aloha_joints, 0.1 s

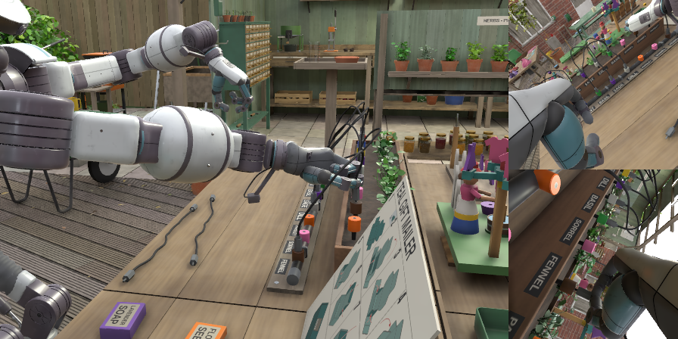R joints 128 24 -106 86 2 -46 19, 1029 1 171, 90 -39 -20, 40 92 0, 0, tips 25 50 132, 28 64 134, 9 54 82. L joints 132 88 -80 121 83 -70 25, 627 441 234, -1 0 -100, -99 16 1, 9, tips 24 -37 133, 26 -80 135, 8 -54 93. Torso joints 287. Base. Camera 1051 -1026 499, -23 93 -28, 97 23 -1
[2.301, 1.543, -1.394, 2.115, 1.457, -1.229, 0.445, 0.08, 0.024, -0.037, 0.133, 0.026, -0.080, 0.135, 0.008, -0.054, 0.093, 2.241, 0.422, -1.851, 1.493, 0.036, -0.796, 0.326, 0.00, 0.025, 0.050, 0.132, 0.028, 0.064, 0.134, 0.009, 0.054, 0.082, 0.287, 0.000, 0.000, 0.000]

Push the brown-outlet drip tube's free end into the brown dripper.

[2.300, 1.536, -1.395, 2.108, 1.456, -1.229, 0.444, 0.08, 0.024, -0.037, 0.133, 0.026, -0.080, 0.135, 0.008, -0.055, 0.093, 2.220, 0.415, -1.857, 1.472, 0.015, -0.786, 0.339, 0.00, 0.029, 0.076, 0.114, 0.035, 0.039, 0.115, 0.009, 0.055, 0.079, 0.287, 0.000, 0.000, 0.000]
